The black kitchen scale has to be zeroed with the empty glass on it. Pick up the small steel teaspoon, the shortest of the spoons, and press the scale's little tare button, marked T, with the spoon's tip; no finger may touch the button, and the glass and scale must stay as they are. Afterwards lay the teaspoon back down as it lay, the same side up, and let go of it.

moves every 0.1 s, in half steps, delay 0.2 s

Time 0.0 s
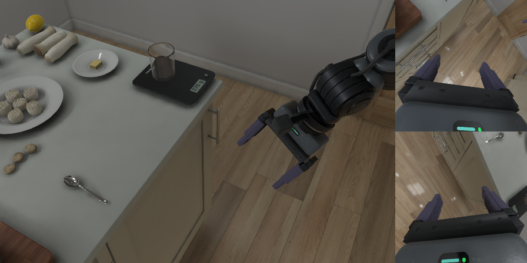C547 R526642360447585499440463571094e616581309 L462634282517579559597476504094e466584167

hold
B499497504
B497490514
B495480528
B492470541
B490462552
B489455560
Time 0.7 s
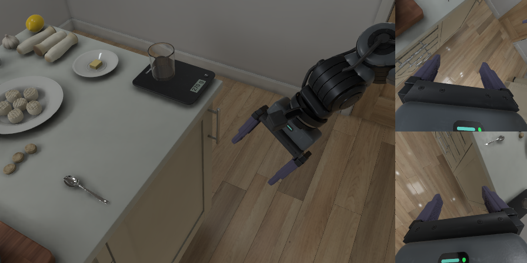C547 R521642365448585494433463564094e616581321 L465634281511579561596476514094e477584167

B489450567
B488448572
B488447573
B488448571
B489451566
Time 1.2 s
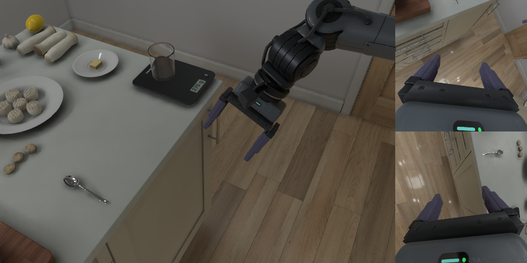C547 R508642376451585482420463547094e610581358 L474634281496579562590476536094e515584175

B490457559
B491464550
B493472539
B495482526
B498492513
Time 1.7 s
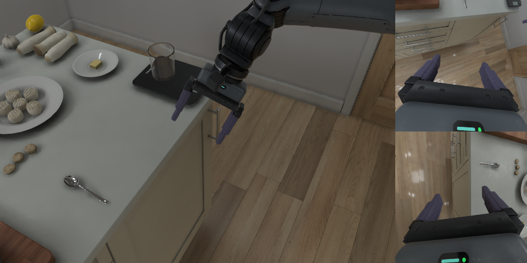C547 R494642384456585472411463529094e597581388 L481634283483579560580476555094e544584188

hold
hold
hold
hold
hold
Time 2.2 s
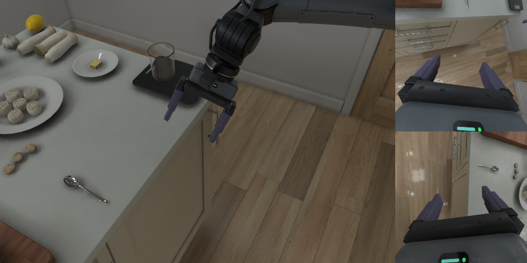C547 R493642384456585471411463527094e595581390 L481634283482579559579476556094e546584189

R495502497508490504500
R488506496518476511500
R479510492533458519500
R471514488547442522500
R464516487554432524500
R464516487556428524500
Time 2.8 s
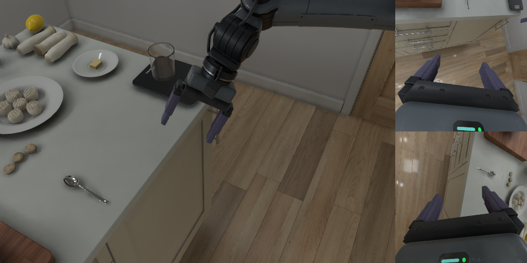C547 R489644382454585476413452497094e595580391 L481634283482579559579476556094e547584189

R464516487560428522500
R464518487561428520500e487488530
R464518487563428517500e477486539
R462516487564428515500e469486542
R464516487567428512500e459488543
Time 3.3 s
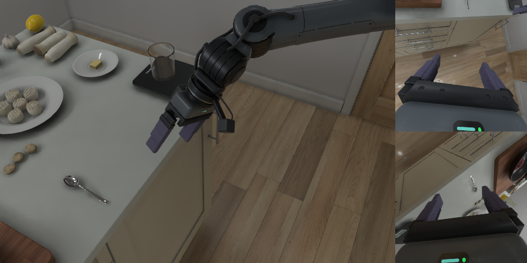C547 R479649378448585490453461421094e591578398 L481634283482579559579476556094e547584189

R464516487566430510500e449488542
R464516487567430505500
R464514487568430503500
R464516487570432500500
R467516488569434498500
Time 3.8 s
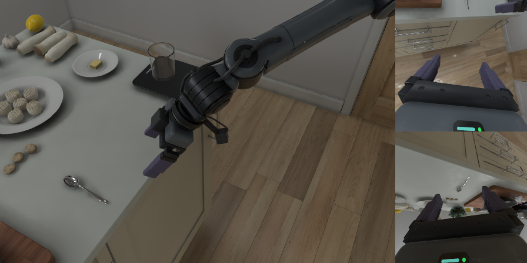C547 R469654374442581504520520404094e575575409 L481634283482579559579476556094e547584189

R464516487570434494500
R464516487573434491500
R465516484572436489500
R465516484573438487500
R465516484572438483500
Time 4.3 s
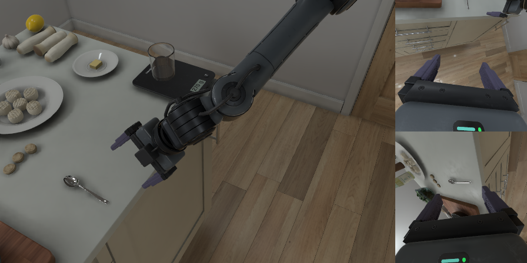C547 R459658370437575519567565465094e554576410 L481634283482579559579476556094e547584189

R465514484573440480500
R466514486575442478500
R465516484574442476500
R466516486572446474500
R470514487567454474500
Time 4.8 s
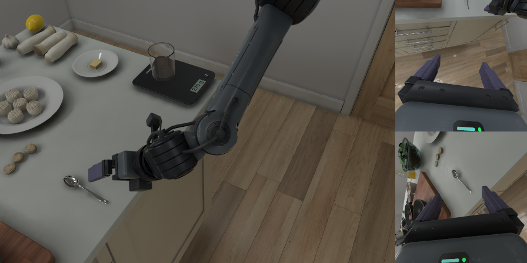C547 R449662366434568533573546551094e532577402 L481634283482579559579476556094e547584189

R478508490548466480500
R485504494530478488500
R496504499515490493500
R499502496505496496500
hold
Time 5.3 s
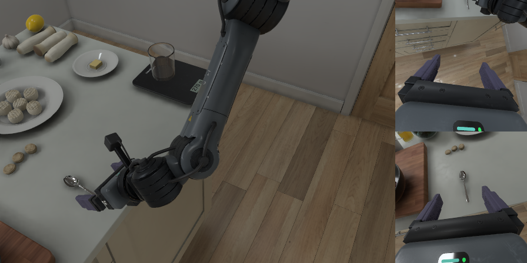C547 R443665364433561541553501585094e521576395 L481634283482579559579476556094e547584189

hold
R496512506500500500460
R487524513500500500460
R477540520498498501460
R467554528
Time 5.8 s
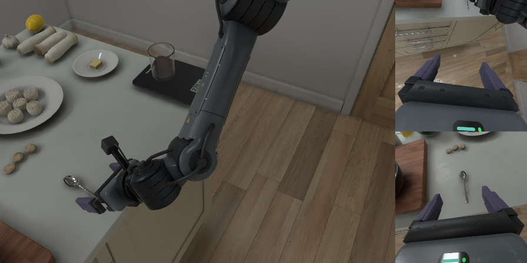C547 R441668365433561542552500585094e521577394 L481634283482579559579476556094e547584189

R466560530500498500460
R469558527500498500460
R477548520498498501471
R485534513
R492520507
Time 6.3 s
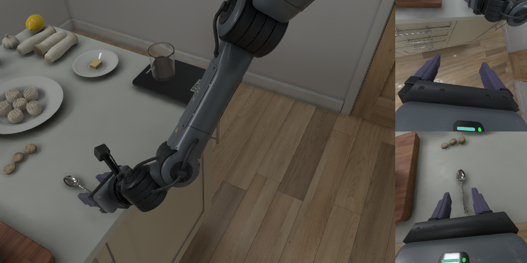C547 R433683372432561540551501586028e520582382 L481634283482579559579476556094e547584189

R495510504
hold
R499504503500500500472
hold
hold
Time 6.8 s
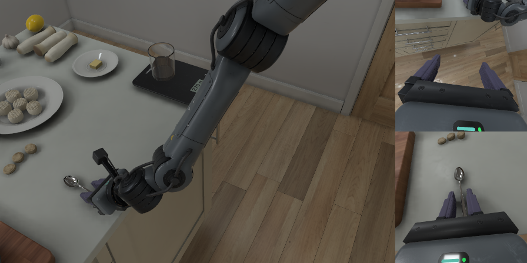C547 R432685374432561541551500586014e520583380 L482634283482579559579476556094e547584189

hold
hold
hold
hold
R504496501
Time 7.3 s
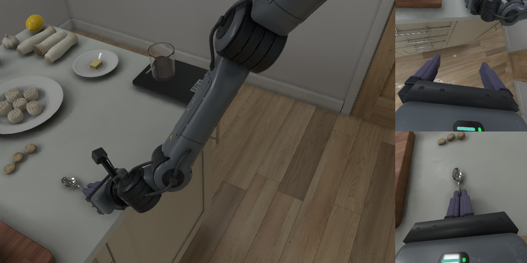C547 R431685373432561540551501586006e519583379 L481634283482579559579476556094e547584189

R507484502
R509462510
R516448516
R528448529499500498500
R545454540499502496500
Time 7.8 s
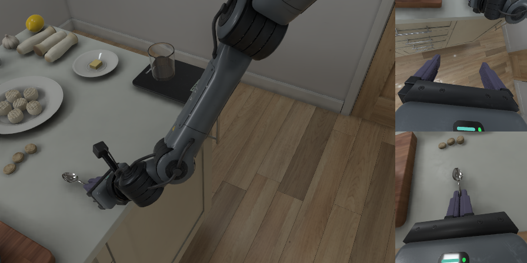C547 R434676376432562540551501586006e521580389 L481634283482579559579476556094e547584189

R558462555499504496500
R567470564497506497500
R575474570496506495500
R577476569496506495500
R575476570496506495500
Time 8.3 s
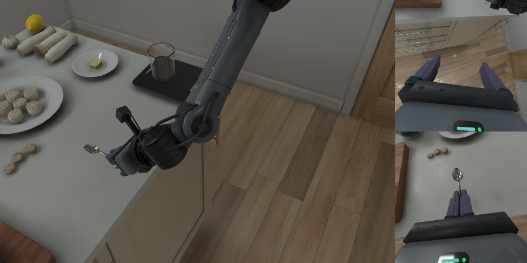C547 R452667393437566541554501584006e531569411 L481634283482579559579476556094e547584189

R575478570496504495500
R576484572496504495500
R577490569496506495500
R577496569496506495500
R578502571496504495500
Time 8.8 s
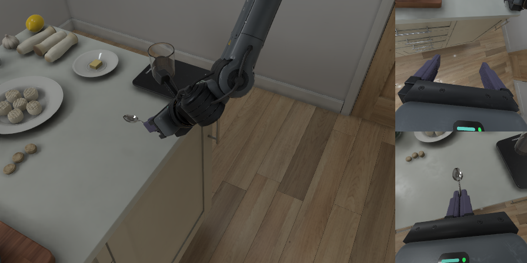C547 R473662412442570541559501581006e543554426 L481634283482579559579476556094e547584189

R578502571496504495500
R578502571496506495500
R575502568498506494500
R569502562498504494500
R550500545499504496500
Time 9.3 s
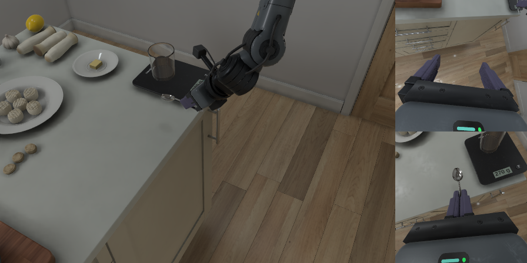C547 R493663430447574541562501578006e549541432 L481634283482579559579476556094e547584189

R530500528499502498500
R514502512
R506500506
hold
hold
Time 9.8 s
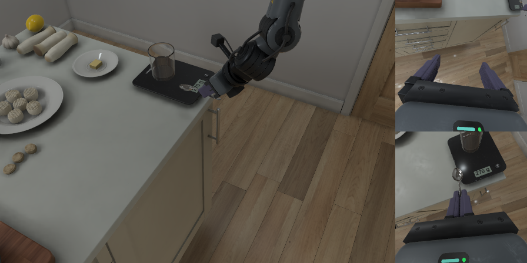C547 R501663437449575541563500577006e551538434 L481634283482579559579476556094e547584189

hold
R502500508497502497500
R505500515491502492500
R507498529485502486500
R511498539481502479500
R515496546479504475500
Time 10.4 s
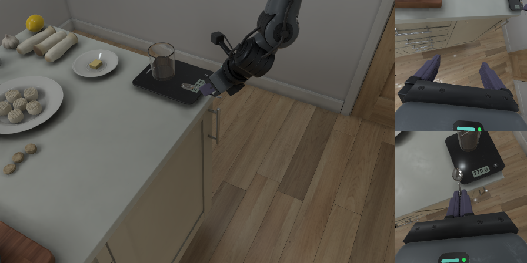C547 R501663440452579538564501577006e551533435 L481634283482579559579476556094e547584189

R518496549477504474500
R519496551477504474500
R516494549477504474500
R517494547477504474500
R518494549477504474500
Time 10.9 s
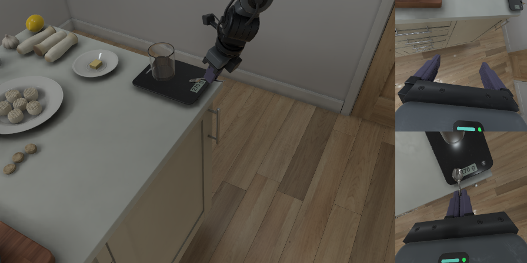C547 R506662454476595520567501574006e549525436 L481634283482579559579476556094e547584189

R519494551477504474500
R516494549477504476500
R515496546478504478500
R514498537481504479500
R511506526486502483500
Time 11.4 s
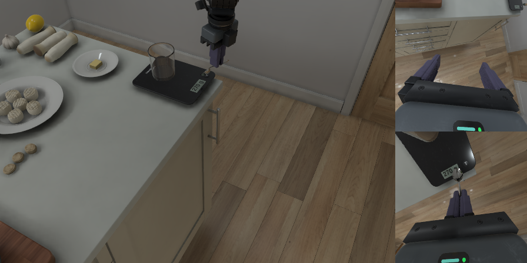C547 R510660467498600501570501572006e545532434 L481634283482579559579476556094e547584189

R503514516492502490500
R499518509496500495500
R497518505
R497514503
R499510503
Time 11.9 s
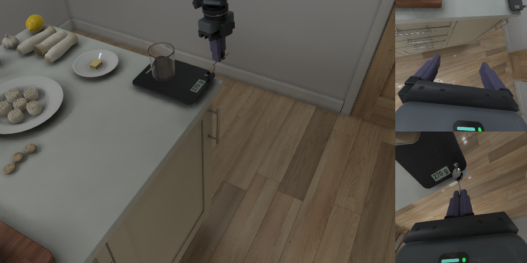C547 R512663472508599490571501570006e535546427 L481634283482579559579476556094e547584189

R499506503
R500506500
hold
hold
R502496499
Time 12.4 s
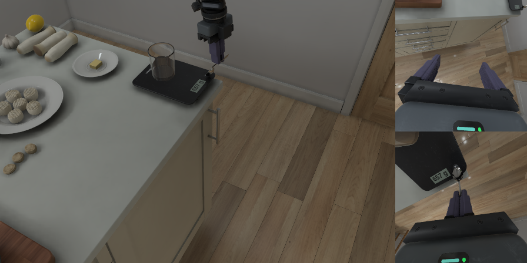C547 R511665472508599491571501570006e534549426 L481634283482579559579476556094e547584189

R504490499
R504482494503500501500
R503476491506500504500
R498480482510498511500
R490490470514498518500
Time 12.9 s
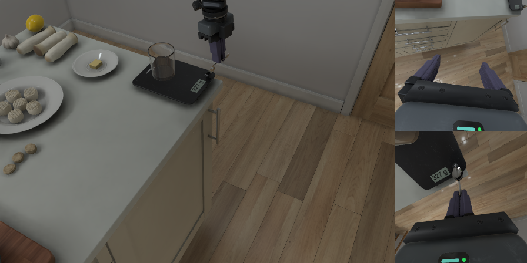C547 R512662471507600493571500570006e540541431 L481634283482579559579476556094e547584189

R484500459520496523500
R483504453523496526500
R484506451523496526500
R484504452521496527500
R484504452521496527500
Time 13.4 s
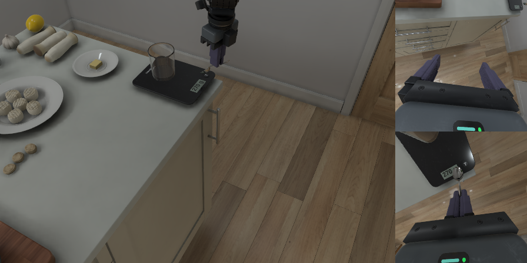C547 R509661462489599510569501573006e549525436 L481634283482579559579476556094e547584189

R485504454523496526500
R485504454525496525500
R485504454525496525500
R485504454523496526500
R488502458521496525500
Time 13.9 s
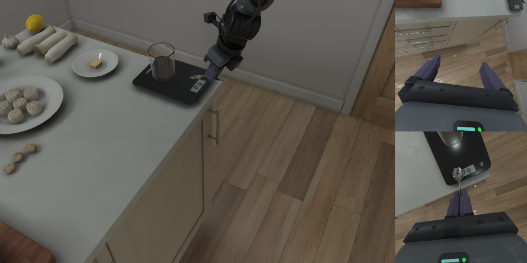C547 R504662449464588530566501575006e551528436 L481634283482579559579476556094e547584189

R492500469516496518500
R494500483510498511500
R496500493
R499500498503500501500
hold
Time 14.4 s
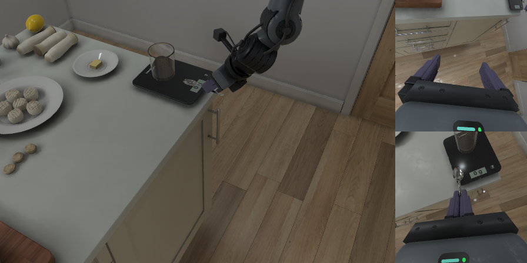C547 R502662440450576541564501577006e553536434 L481634283482579559579476556094e547584189

hold
R488502489
R473504475501498502500
R452504455501496504500
R434504440503496503500e481534487
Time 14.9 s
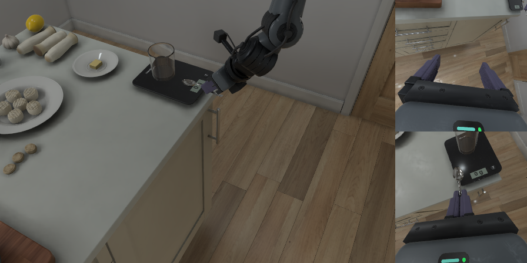C547 R500662439449575542563500577006e552538434 L482634283482579559579476556094e547584189

R422506429503496503500
R419506426501494504500
R421508425501494504500
R421508425504494505500
R420508423504496505500
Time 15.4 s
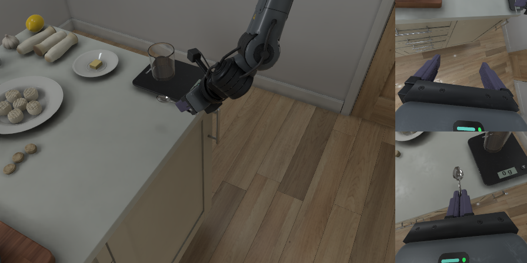C547 R481664420445573541560501580006e547550428 L481634283482579559579476556094e547585189

R421510425504496505500
R421514427504494505500
R421518425501494504500
R421518425501494504500
R421518427504494505500
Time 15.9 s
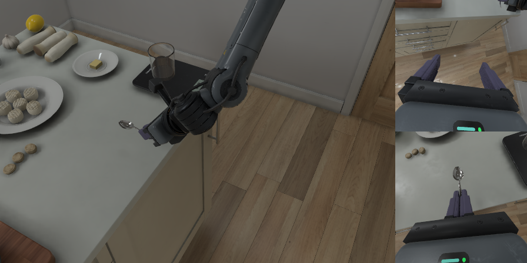C547 R459668399440569540556500583006e538566416 L481634283482579559579476556094e547585189

R426520427504494505500
R426522429504494505500
R436528439
R450536451501498502500
R469540470
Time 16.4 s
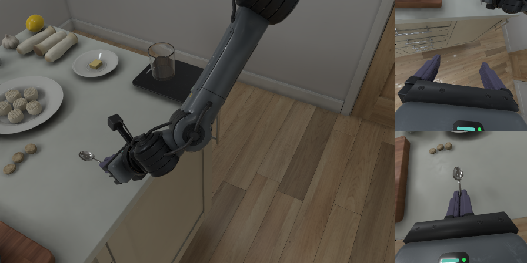C547 R437674378435565539551500586006e525578396 L481634283482579559579476556094e547585189

R484540482
R493532492
R499522496
R500514500
R500508500500500500522
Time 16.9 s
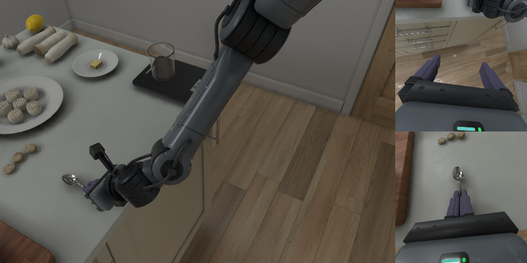C547 R432683373434565538551500586006e521583382 L481634283482579559579476556094e547585189

R500504500
hold
hold
hold
hold
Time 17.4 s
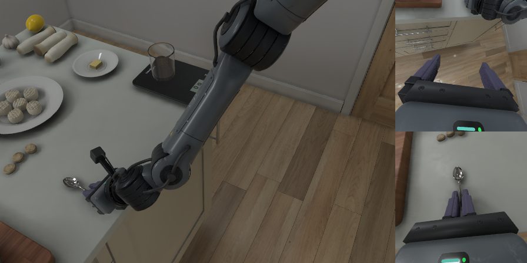C547 R432685373434565538551500586028e521584381 L481634283482579559579476556094e547584189

hold
hold
R502492499500500500519
R504482499
R509466495
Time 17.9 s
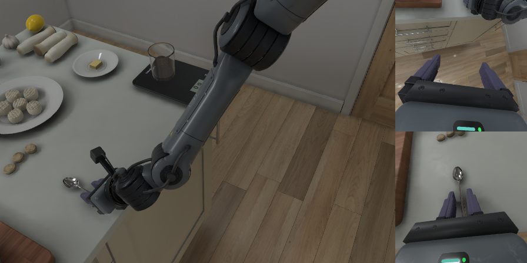C547 R432685373434565538551500586028e521583382 L481634283482579559579476556094e547585189

R518450490500500500540
R534438481500498500540
R546430474500500500540
R553428470500500500539
R555430467
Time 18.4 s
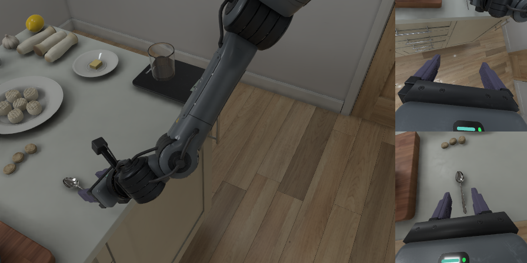C547 R438672369434565538550501587062e524578396 L481634283482579559579476556094e547584189

R543448476
R529468484
R512484492
hold
hold
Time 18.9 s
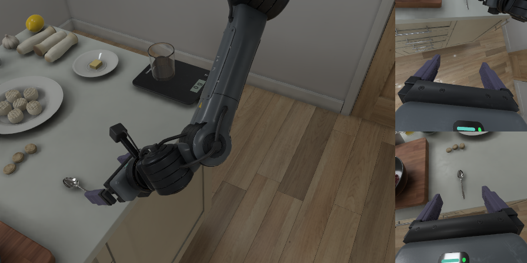C547 R449658363434565538550501587094e524573402 L481634283482579559579476556094e547584189

R500500500
hold
hold
hold
hold
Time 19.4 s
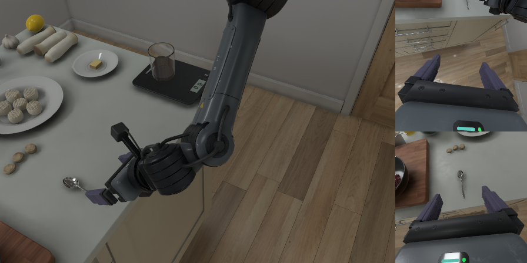C547 R449657363434565538550501587094e524573402 L481634283482579559579476556094e547584189

hold
hold
hold
hold
